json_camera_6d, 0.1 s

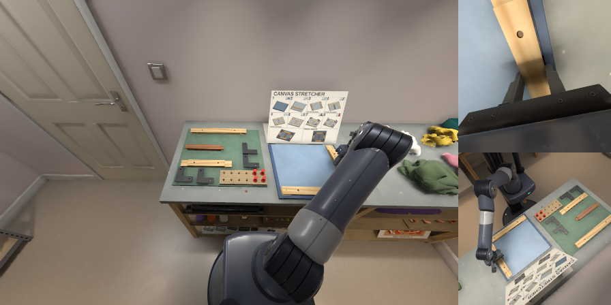R 588 56 809, 0 65 76, 100 2 -1, 39. Base. Camera 682, 0 -65 -76
{"arm": {"position": [0.588, 0.056, 0.809], "rotation": [0.023, -0.761, 0.648, 1.000, 0.019, -0.014], "gripper": 0.039}, "base": [0.000, 0.000, 0.000]}

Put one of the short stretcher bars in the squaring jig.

{"arm": {"position": [0.588, 0.057, 0.808], "rotation": [0.023, -0.763, 0.646, 1.000, 0.019, -0.013], "gripper": 0.001}, "base": [0.000, 0.000, 0.000]}
